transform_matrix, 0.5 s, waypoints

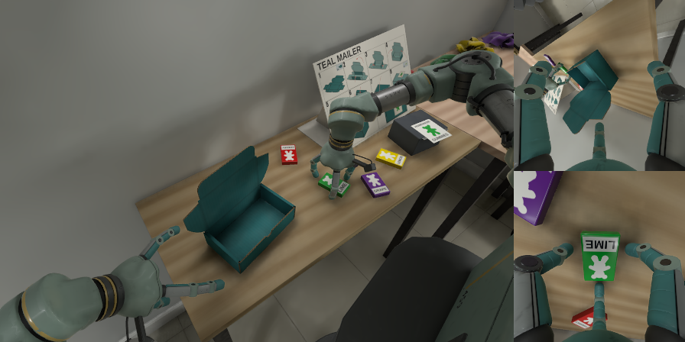R 452 -278 15, -1 0 -100, 40 91 0, 85, tips 0 -51 146, 44 25 147, -44 25 147. L 480 199 135, 3 -70 -71, 10 71 -70, 142, tips 0 82 146, 71 -41 147, -71 -41 147. Base. Camera 200 252 675, 49 -46 -74, -71 -70 -4
right matrix: -0.915 0.404 -0.006 0.452 0.404 0.915 0.001 -0.278 0.005 -0.001 -1.000 0.015; gripper: 0.085; thumb: 0.000 -0.051 0.146; index: 0.044 0.025 0.147; middle: -0.044 0.025 0.147
left matrix: -0.994 0.104 0.033 0.480 0.051 0.709 -0.703 0.199 -0.096 -0.697 -0.710 0.135; gripper: 0.142; thumb: 0.000 0.082 0.146; index: 0.071 -0.041 0.147; middle: -0.071 -0.041 0.147
base: 0.000 0.000 0.000

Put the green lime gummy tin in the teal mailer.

right matrix: -0.915 0.404 -0.005 0.452 0.404 0.915 0.001 -0.278 0.005 -0.001 -1.000 0.015; gripper: 0.046; thumb: 0.000 -0.029 0.147; index: 0.025 0.015 0.147; middle: -0.025 0.015 0.147
left middle: -0.072 -0.041 0.147
